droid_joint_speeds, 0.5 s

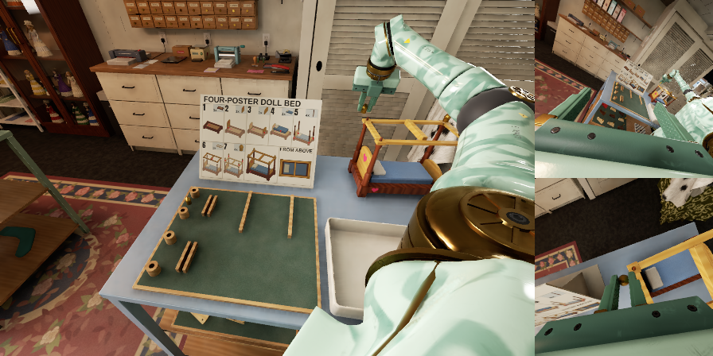R joints 93 92 -69 66 -142 105 2, 359 -774 265, 18 -33 -93, -89 -46 -1, 17. L joints -3 51 55 111 -81 104 -55, 353 405 369, 49 -86 -14, -78 -51 36, 110. Torso joints 320. Base. Head -48 40. Camera 130 -63 545, 51 -57 -64, -74 -67 0

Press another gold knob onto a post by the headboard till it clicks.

[-0.03, 0.02, -0.02, -0.08, 0.10, -0.12, -0.02, 1.00, 0.00, 0.00, 0.00, 0.00, 0.00, 0.00, 0.00, 0.00, 0.000, 0.000, 0.000, 0.000, 0.00, 0.00]
